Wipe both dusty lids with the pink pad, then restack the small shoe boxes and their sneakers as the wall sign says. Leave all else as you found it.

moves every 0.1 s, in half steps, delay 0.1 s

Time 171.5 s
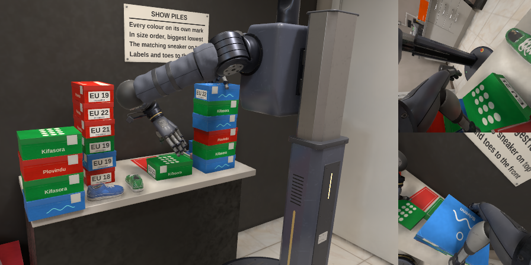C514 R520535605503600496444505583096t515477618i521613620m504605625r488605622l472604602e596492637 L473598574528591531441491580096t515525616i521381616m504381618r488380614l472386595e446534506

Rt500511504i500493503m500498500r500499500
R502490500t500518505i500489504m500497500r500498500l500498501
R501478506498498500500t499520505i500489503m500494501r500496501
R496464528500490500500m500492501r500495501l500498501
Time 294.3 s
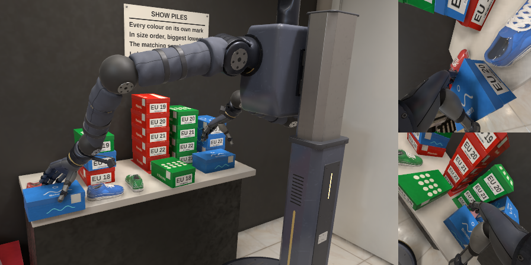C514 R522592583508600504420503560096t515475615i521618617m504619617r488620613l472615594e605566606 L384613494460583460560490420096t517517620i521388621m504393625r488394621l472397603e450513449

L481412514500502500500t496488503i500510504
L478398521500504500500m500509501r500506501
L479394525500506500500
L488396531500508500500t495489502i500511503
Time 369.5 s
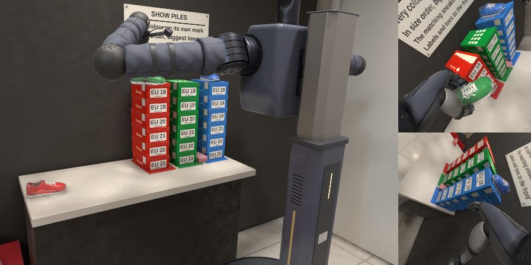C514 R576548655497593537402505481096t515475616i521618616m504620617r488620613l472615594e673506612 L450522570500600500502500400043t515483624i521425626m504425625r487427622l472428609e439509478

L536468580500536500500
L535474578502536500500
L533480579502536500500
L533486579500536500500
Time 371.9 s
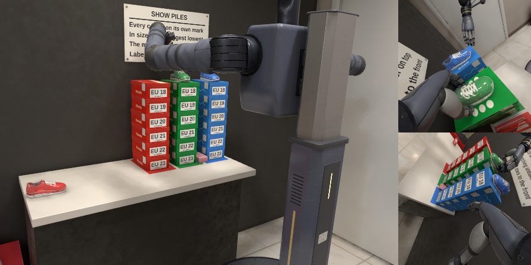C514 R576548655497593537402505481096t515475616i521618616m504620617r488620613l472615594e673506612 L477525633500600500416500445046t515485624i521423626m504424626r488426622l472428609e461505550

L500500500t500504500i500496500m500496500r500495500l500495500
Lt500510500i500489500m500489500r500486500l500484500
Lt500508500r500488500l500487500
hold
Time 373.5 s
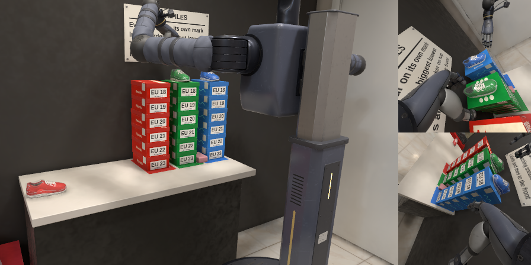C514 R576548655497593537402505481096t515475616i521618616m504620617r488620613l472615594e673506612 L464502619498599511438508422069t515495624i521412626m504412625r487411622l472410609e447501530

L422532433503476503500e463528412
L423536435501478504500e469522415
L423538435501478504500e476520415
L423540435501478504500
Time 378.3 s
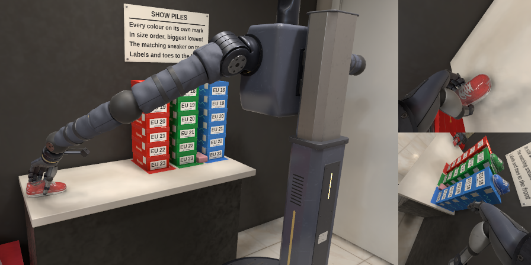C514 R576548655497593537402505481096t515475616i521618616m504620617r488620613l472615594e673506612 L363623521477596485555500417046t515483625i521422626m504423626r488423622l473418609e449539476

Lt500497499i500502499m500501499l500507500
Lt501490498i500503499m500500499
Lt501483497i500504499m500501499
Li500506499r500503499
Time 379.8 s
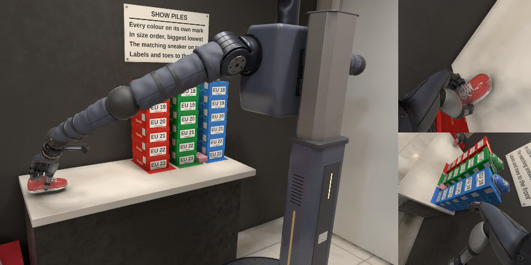C514 R576548655497593537402505481096t515475616i521618616m504620617r488620613l472615594e673506612 L365616524476596486550500414043t516482624i521423625m504424625r487427622l473427609e447532470

L549428555500532500500
L549428559502534498500
L550426561502534498500
L550426561500534500500
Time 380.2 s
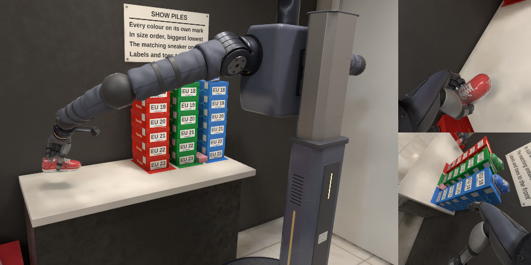C514 R576548655497593537402505481096t515475616i521618616m504620617r488620613l472615594e673506612 L375600536474596492528500404044t516482624i521423625m504424625r487427622l473427609e446524464

L549426557500534500500
L547424555502534498500
L544422554500534498500
L546420552500534500500
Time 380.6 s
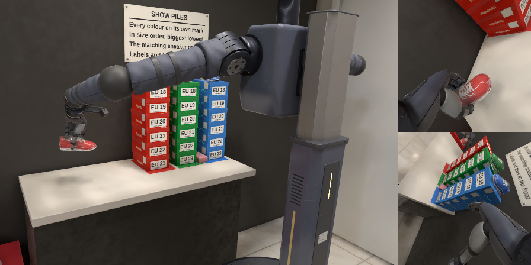C514 R576548655497593537402505481096t515475616i521618616m504620617r488620613l472615594e673506612 L386583549472596499502500400043t516482624i521423625m504424625r487427622l473427609e444520465

L545418550502534500500
L543416546500534498500e491486522
L540414545500534498500e488484529
L540414543500532500500
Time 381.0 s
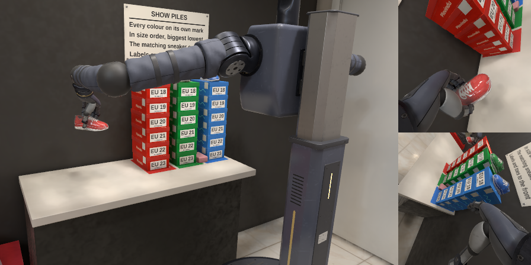C514 R576548654497593537402505481096t515475616i521618616m504620617r488620613l472615594e673506612 L397562562473596507473500404043t516482624i521423625m504424625r487427622l473427609e442517469

L542414542500532500500t498486497
L542412542500532500500
L544414542500532498500
L544416544500530498500
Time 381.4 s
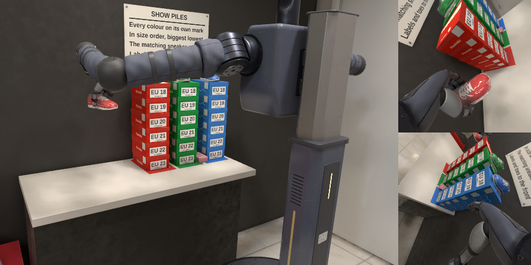C514 R576548654497593537402505481096t515475616i521618616m504620617r488620613l472615594e673506612 L407543571476596514450500414043t515482624i521423625m504424625r487427622l473427609e440515479

L547420545500530500500
L552424550500530500500
L555430556500528500500
L560442561500524500500
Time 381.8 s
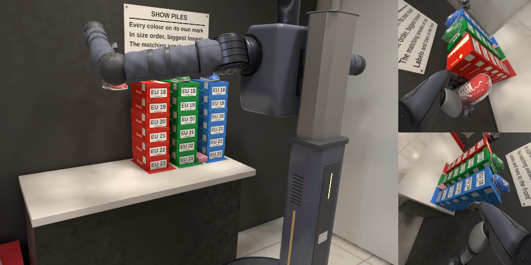C514 R576548654497593537402505481096t515475616i521618616m504620617r488620613l472615594e673506612 L416528581479596518433500426043t515482624i521423625m504424625r487427622l473427609e438512494

L565454566500522500500e503476571
L568468569500520500500
L569478573502518500500
L571492575502516498500
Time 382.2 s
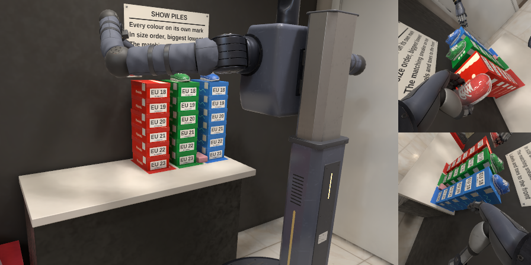C514 R576548654497593537402505481096t515475616i521618616m504620617r488620613l472615594e673506612 L433518598483596522421500439044t515482624i521423625m504424625r487427622l473427609e440508510

L568504571500512500500
L553516554500508500500
L532520534502506500500
L513514514
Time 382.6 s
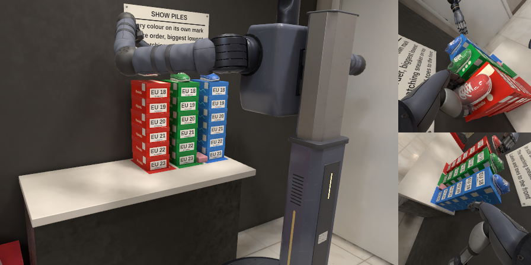C514 R576548655497593537402505481096t515475616i521618616m504620617r488620613l472615594e673506612 L444520610485596523417500445043t515482624i521423625m504424625r487427622l473427609e443509521

L504504501
hold
hold
L500508500
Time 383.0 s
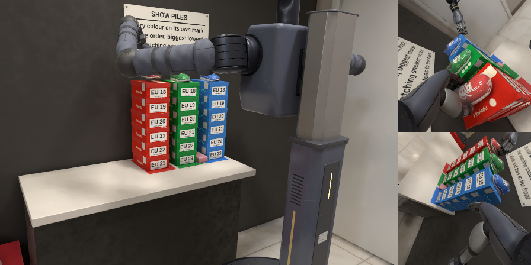C514 R576548654497593537402505481096t515475616i521618616m504620617r488620613l472615594e673506612 L445522611485596523416500445043t515482624i521423625m504424625r487427622l473427609e443510521

L500518500t500489499i500506500m501503500r501503499
L500516500t500496500i500502500m500501500r500501500
L500508498t500501500i500499500m500499500r500499500l500499500
L500504498t500502500i500498500m500498500r500498500l500497500
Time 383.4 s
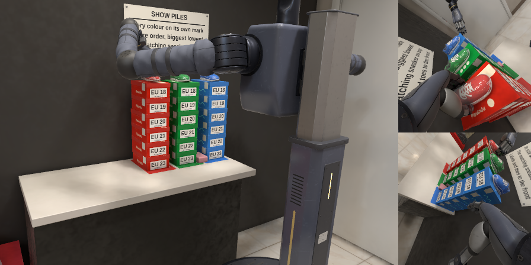C514 R576548655497593537402505481096t515475616i521618616m504620617r488620613l472615594e673506612 L445525611485596524416500445045t515483625i521423626m504424625r487427622l473427609e443511520

L500504500t500503500i500496500m500496500r500496500l500496500
Lt500504500i500496500m500495500r500495500l500495500
Lt500510500i500490500m500490500r500486500l500488500
Li500492500
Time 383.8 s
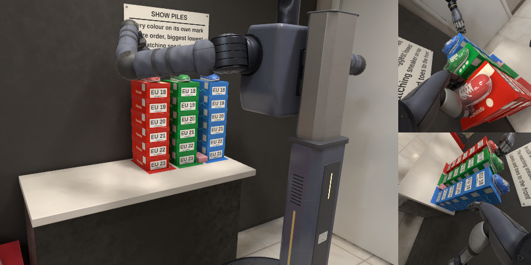C514 R576548655497593537402505481096t515475616i521618616m504620617r488620613l472615594e673506612 L445525611485596524416500445053t515487624i521419626m504419625r487422622l473421609e443512520

hold
Ll500499500
R504498499 L500496500
R521490493 L502474498
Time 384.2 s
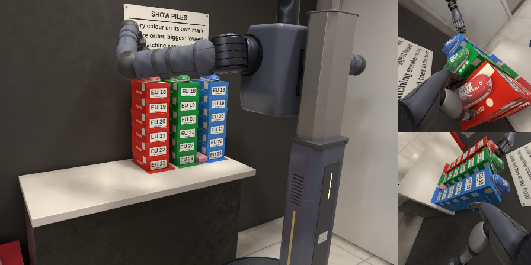C514 R576548655497593537402505481096t515475616i521618616m504620617r488620613l472615594e673505612 L445525611485596524416500445068t515494624i521412626m504412625r487411622l473412609e443512520

R540480485500502498500 L503450495498498500500t500504500i500496500m500496500r500496500l500497499e499470504
R547474482500504498500 L512436481498494502500t500513500i500488500m500487500r500489500l500490496e494466491
R544476484 L523434462498488502500t500515499m500484500r500485500l500488495
R527486490 L536450437497480505500
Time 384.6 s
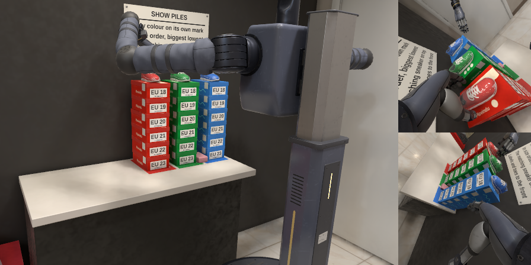C514 R586543651499593537402505483096t515475616i521618616m504620617r488620613l472615594e679494604 L448512607483596522419499441091t515506625i521401626m504400626r487400622l473403606e442505519

L546468419495472507500i500495499
L550484409497470507500m500499500
L551492405499472506500
L550490401499476504500e488492417
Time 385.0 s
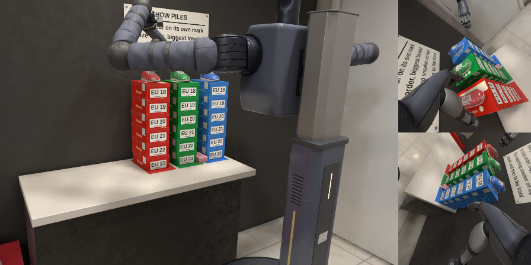C514 R586543651499593537402505483096t515475616i521618616m504620617r488620613l472615594e680493603 L457508590474595516432494427096t515510624i521396625m504395625r487395622l473400604e438505502

Re500504502 L550488401501478504500e491484420
L552484407499476504500e498478433
L553484413497476505500e500476451
L546490431497482503500e502482471
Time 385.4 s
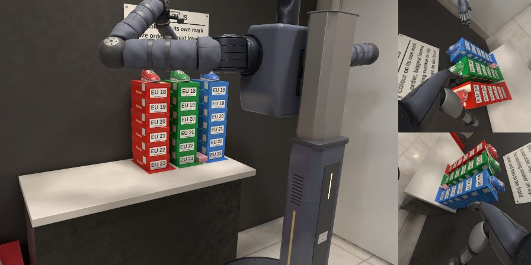C514 R586542651499593537402505483096t515475616i521618616m504620617r488620613l472615594e680493603 L468505569467594511447492416096t515510623i521396625m504396625r487395622l473400604e437500487

L535492454494486501500
L518494478
L505498493498498498500
hold
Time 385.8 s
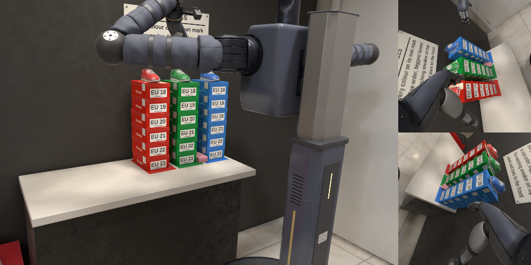C514 R587543651499593537402505483096t515475616i521618616m504620617r488620613l472615594e680493603 L475503560465594506454489412096t515510623i521396625m504396625r487395622l473400604e437498485

hold
hold
hold
hold
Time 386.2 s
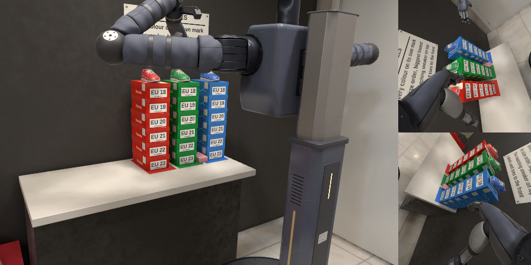C514 R586542651499593537402505483096t515475616i521618616m504620617r488620613l472615594e680493603 L474503560466594506454489412096t515510623i521396625m504396625r487395622l473400604e437498485

hold
hold
hold
hold
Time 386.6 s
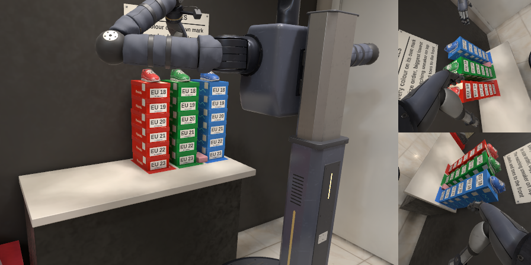C514 R586543651499593537402505483096t515475616i521618616m504620617r488620613l472615594e680493603 L474503560466594506454489412096t515510623i521396625m504396625r487395622l473400604e437498485

hold
hold
hold
hold
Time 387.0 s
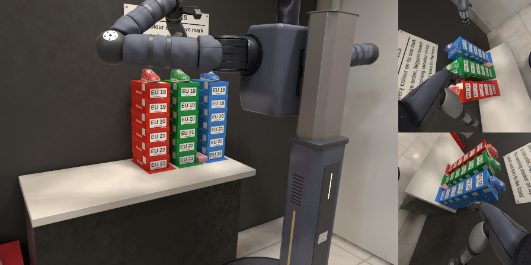C514 R587543651499593537402505483096t515475616i521618616m504620617r488620613l472615594e680493603 L474503560466594506454489412096t515510623i521396625m504396625r487395622l473400604e437498485

done
